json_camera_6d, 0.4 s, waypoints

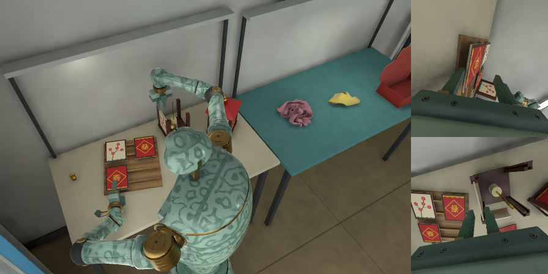R -235 -164 1715, -3 64 77, 88 -35 33, 22. L -446 255 1584, -20 -57 80, -2 -81 -58, 64. Base. Camera 1445, 3 -64 -77
{"right": {"position": [-0.235, -0.164, 1.715], "rotation": [-0.476, -0.684, 0.552, 0.879, -0.345, 0.329], "gripper": 0.022}, "left": {"position": [-0.446, 0.255, 1.584], "rotation": [-0.980, 0.128, -0.152, -0.016, -0.814, -0.581], "gripper": 0.064}, "base": [0.000, 0.000, 0.000]}

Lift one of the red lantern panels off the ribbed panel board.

{"right": {"position": [-0.235, -0.164, 1.715], "rotation": [-0.475, -0.685, 0.552, 0.879, -0.344, 0.329], "gripper": 0.022}, "left": {"position": [-0.451, 0.241, 1.601], "rotation": [-0.979, 0.131, -0.154, -0.018, -0.815, -0.579], "gripper": 0.064}, "base": [0.000, 0.000, 0.001]}
